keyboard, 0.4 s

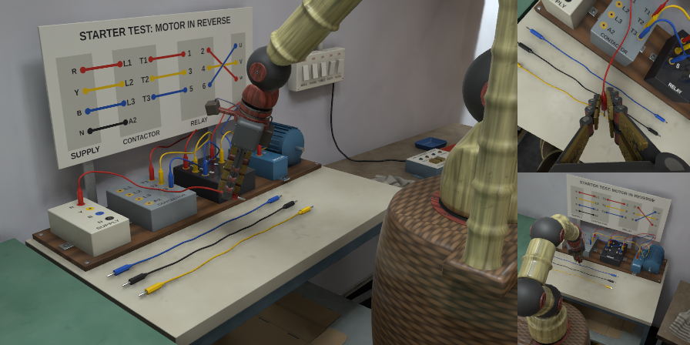R -65 445 1080, -30 94 19, 11 -17 98, 11. Base. Camera 561, 0 35 93, 100 1 0

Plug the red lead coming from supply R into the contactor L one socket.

> a57 r14 w7 i9 q2 j17 x11
